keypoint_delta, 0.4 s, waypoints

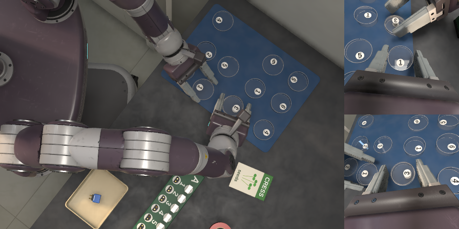R 165 1295 212, 26 64 73, 93 4 -36, 64. L 85 1298 256, 53 65 -54, -70 -1 -71, 58. Base. Camera 1326, 0 99 14, 100 0 0

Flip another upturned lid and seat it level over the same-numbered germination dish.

R489461475511477514494511491 L492482509517480493490510499 B500500500
